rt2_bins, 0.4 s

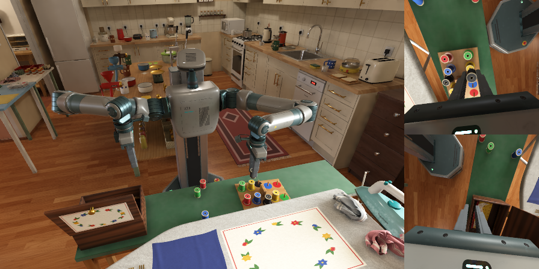R 454 -367 1036, 0 1 -100, 100 1 0, 20. L 538 162 905, 0 0 -100, -99 13 0, 29. Base. Camera 1237 -273 1633, -81 22 -54, 28 96 -3

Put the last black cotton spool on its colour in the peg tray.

0 128 128 128 128 128 128 216 126 149 121 128 128 128 205 128 128 128
